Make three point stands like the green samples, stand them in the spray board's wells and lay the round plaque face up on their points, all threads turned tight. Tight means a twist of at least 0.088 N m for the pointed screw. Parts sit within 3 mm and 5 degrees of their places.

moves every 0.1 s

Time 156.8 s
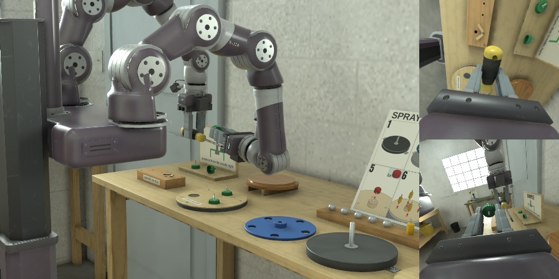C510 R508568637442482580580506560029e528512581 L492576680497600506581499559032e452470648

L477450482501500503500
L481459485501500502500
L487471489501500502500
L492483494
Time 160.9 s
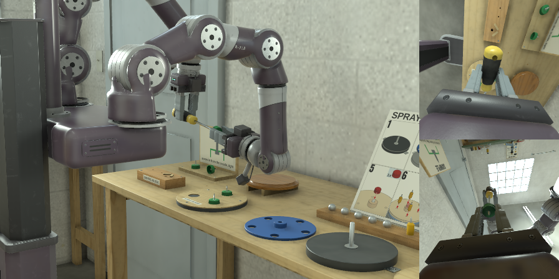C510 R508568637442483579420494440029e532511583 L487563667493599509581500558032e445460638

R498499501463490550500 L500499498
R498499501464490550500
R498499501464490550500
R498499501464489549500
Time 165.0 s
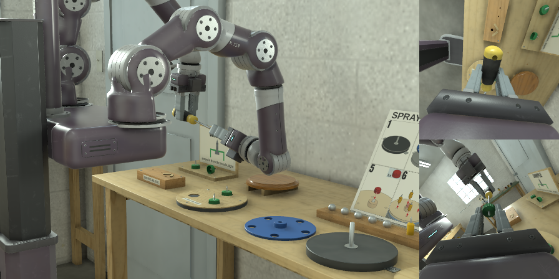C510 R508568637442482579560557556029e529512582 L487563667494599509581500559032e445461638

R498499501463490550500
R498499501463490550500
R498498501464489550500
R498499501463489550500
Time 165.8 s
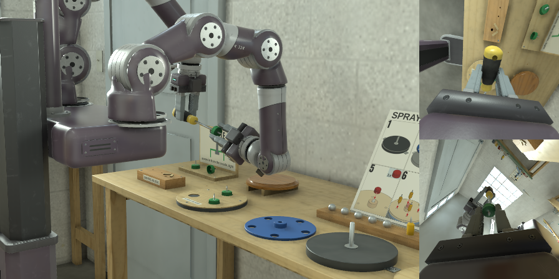C510 R509569637442482580433566466029e531511583 L487563667494599509581500558032e445461638

R498498501463489550500
R498499501464489549500
R498499501463489550500
R498499501464489550500
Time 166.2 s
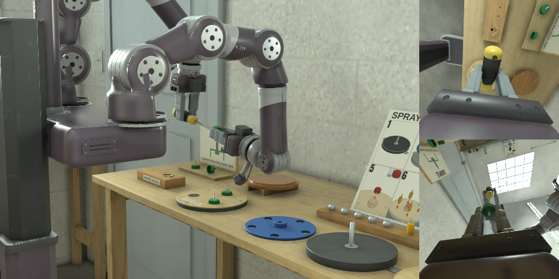C510 R509568637442483580422484440029e532511584 L487563667494599509581500558032e445461638

R498499501464490550500 L500499498
R498499500464490549500
R498498501463489550500
R498499501463489550500
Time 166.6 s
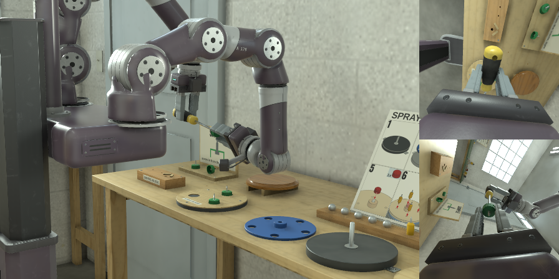C510 R509568637442483580470414459029e533511584 L487563667494599508581500558032e445461638

R497499501463489550500
R497499501466490546500
R498499501478494530500 L497499502
R498499501494499509500 L494497506
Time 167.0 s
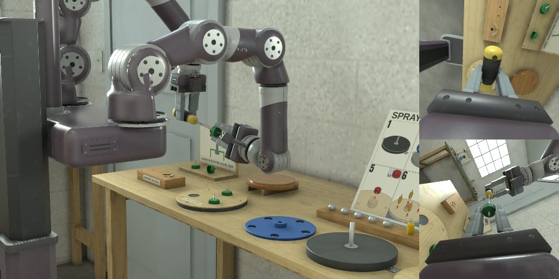C510 R508568637442483580530405501029e533510584 L487563667494599508581500558032e445461638

R498499500513504483500 L494495506
R499499498527508463500 L496494503
R499499499534510454500
R500499499536510451500
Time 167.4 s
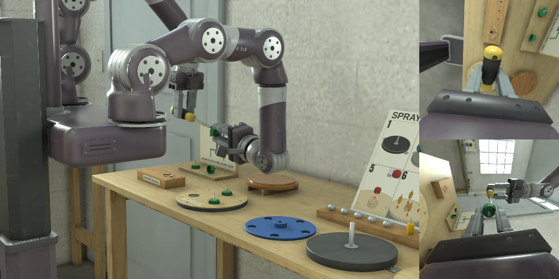C510 R508568637442482580487406469029e532511584 L486561669494599508581500558032e443460638

R499499499535510451500 L500499499
R499499500535511451500
R499499500535511452500e501500501 Le501501500
R499499499536510452500
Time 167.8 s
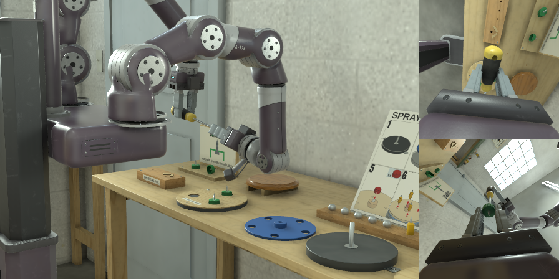C510 R508568638442483580429463440029e532511584 L486561669494599508581500558032e443460638

R499500499536510451500
R499499500536511451500
R499499499535511452500
R499499499535510452500
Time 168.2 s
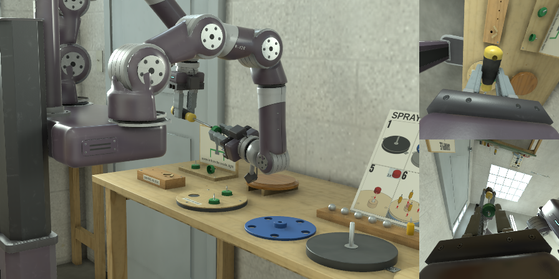C510 R508568637442483580425549456029e531511584 L486561669494599508581500558032e443460638

R499499499535510452500
R499499500536511451500
R499499500536511451500
R499499499536511451500
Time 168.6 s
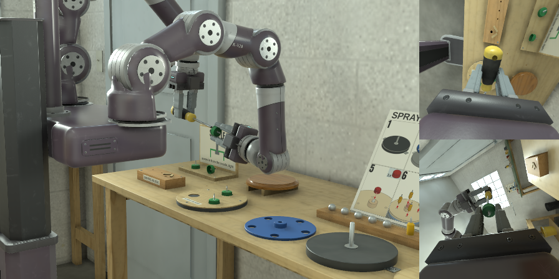C510 R508568638442483580477597505029e530511583 L486561669494599508581500558032e443460638

R499499499536510451500
R499499499536510451500
R499499500536510452500e499501499 L499501499
R499499500535510452500 L499503499
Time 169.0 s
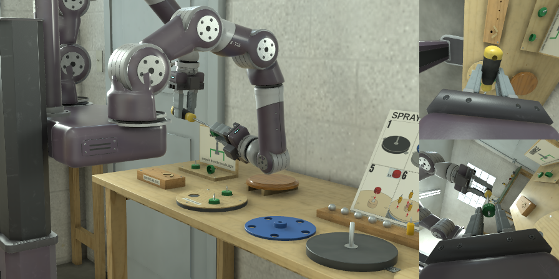C510 R508568637442483580547573550029e529511582 L486562669494599508581500558032e443460638

R499500499536511451500 L500503498
R499500499533510455500 L501501497
R499499499521506472500 L502499494
R499499499508502489500 L504500493
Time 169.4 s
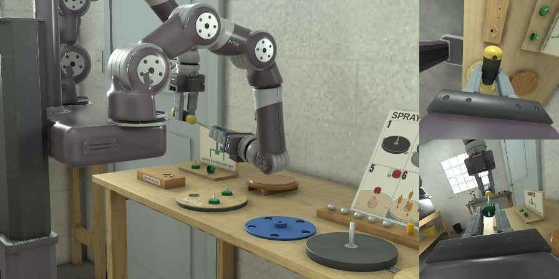C510 R508568637442483580580508559029e527512581 L486563667494599508581500558032e444461638

L503500495
hold
L500499498
hold
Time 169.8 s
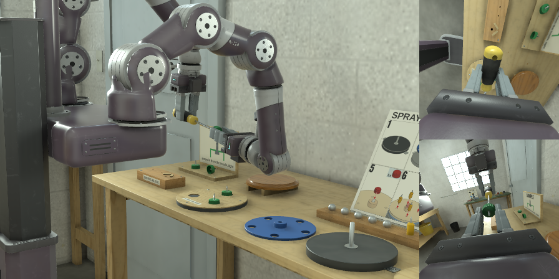C510 R509569637442483580580506559029e528512581 L487563667494599509581500558032e445461637

R498498502498499503500
R498498501486496520500
R498499501472492538500
R498499501465490547500
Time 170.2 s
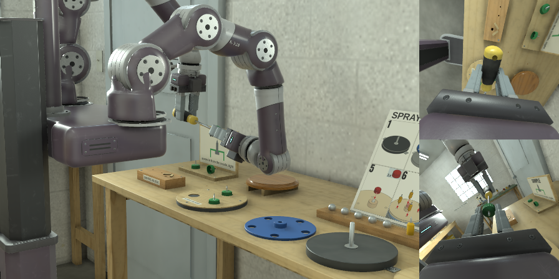C510 R508568637442483580570539560029e528512581 L487563667494599508581500559032e445461637

R498499501464489549500
R498498501464489549500 L500499498
R498499501463490550500
R498499501464490549500
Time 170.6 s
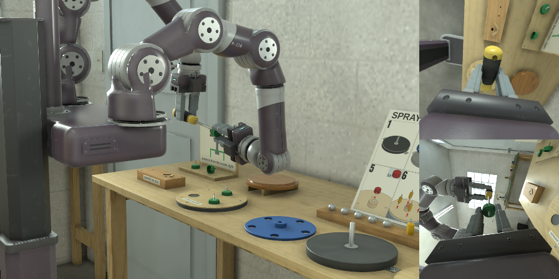C510 R508569637442483580504597524029e530511582 L487563667493599509581500559032e445461637

R498499501464489549500
R498499501463489550500
R498499501463489550500
R498498501463489550500
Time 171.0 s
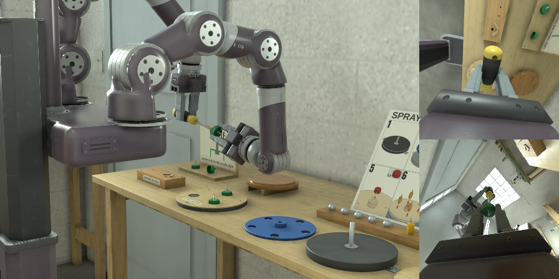C510 R508568637442483579439574471029e531511583 L487563666493599509581500559032e445461637

R498499501463489550500 L500499498
R498499501463490550500
R498499501464490549500
R498499501464489550500
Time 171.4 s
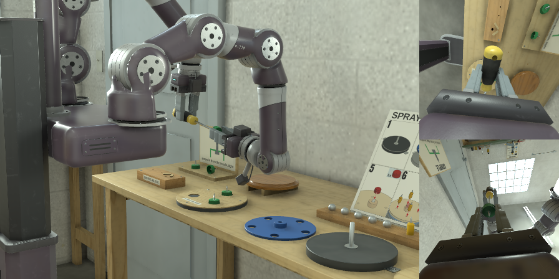C510 R508568637442483580420495441029e532511583 L487563666493599509581500558032e445461637

R498499501463489550500
R498499501463489550500
R498499501463490550500
R498499501463490550500
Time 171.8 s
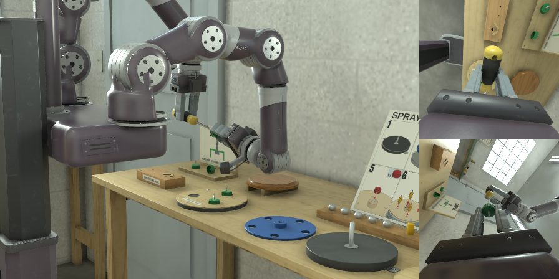C510 R508569637442483580454426451029e532511584 L487563666493599508581500558032e445461637

R498498501464490549500 L501499498
R498498501464489550500
R498499501466490547500 L500499499
R498499501478494530500 L497499502
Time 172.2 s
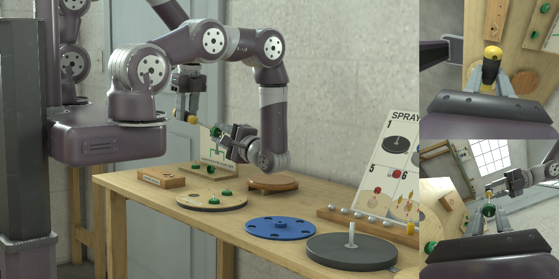C510 R508568637442483580527404499029e533511584 L487563666494599508581500558032e445461637

R498499501494498509500 L494497506
R498499500513504483500 L494495506
R499499499527508463500 L497494503
R499499499533510454500
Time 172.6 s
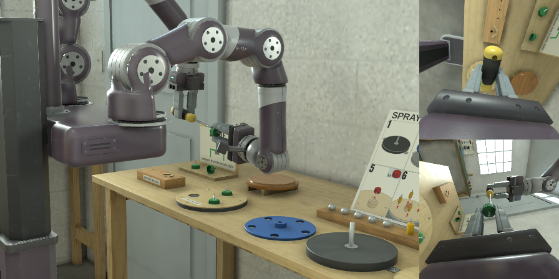C510 R508568638442483580496403476029e532511584 L486561668494599508581500558032e443460638

R500499499535510452500
R500499499536510451500e502500501 Le501502501
R499499499536511451500
R499500500536511451500
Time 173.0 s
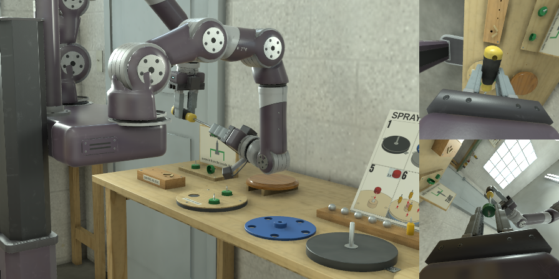C510 R508568637442482580434453442029e533511584 L486562668494599508581500558032e443460638

R499499500536511451500
R499499499535510451500
R499499499535510451500
R499499499536511451500
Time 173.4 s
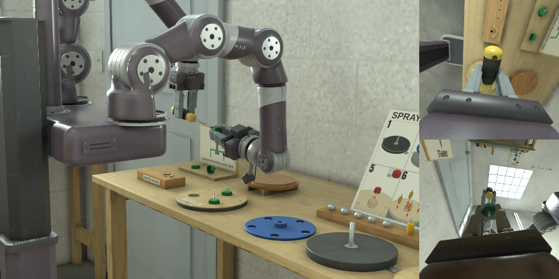C510 R508568637442483580422539451029e532510584 L486561668494599508581500558032e443460638

R499499500536511452500
R499499500536510451500
R499500499535510452500
R499499499535510452500
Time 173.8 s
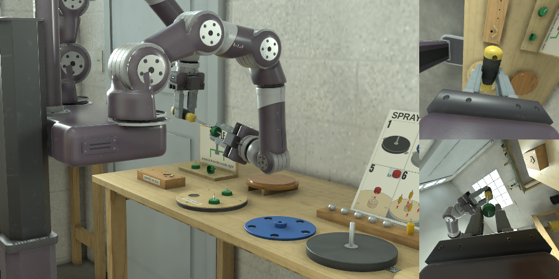C510 R508568637442483580468595497029e530511583 L486562668494599508581500558032e443460638

R499499499536511452500
R499499499536511451500
R499499500535510452500e499501499
R499499500536510451500 L499501499
